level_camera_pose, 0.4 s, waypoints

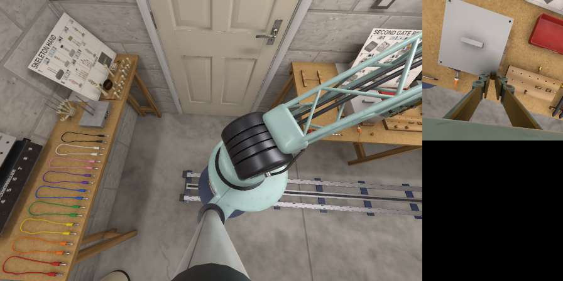R 970 708 435, 0 100 0, 99 0 10, 16. Base. Head -45 69. Camera 1627, 0 93 36, 100 0 0
R743677359500600500599500510016 B500500500 E500500

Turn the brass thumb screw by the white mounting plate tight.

R743676359500600500599500510024
